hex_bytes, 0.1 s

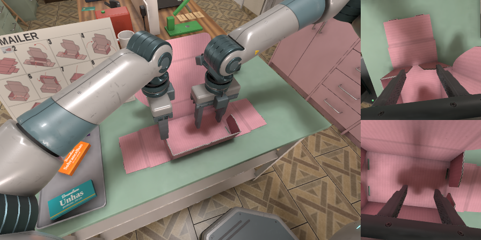R 98 499 347, 0 100 1, 94 0 33, 67. L -61 465 310, -1 100 4, -33 -4 94, 77. Base. Camera 552, 0 82 58, 100 0 0

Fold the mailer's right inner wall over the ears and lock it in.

80E8B5756800800800AA780080080080080080064C800800800
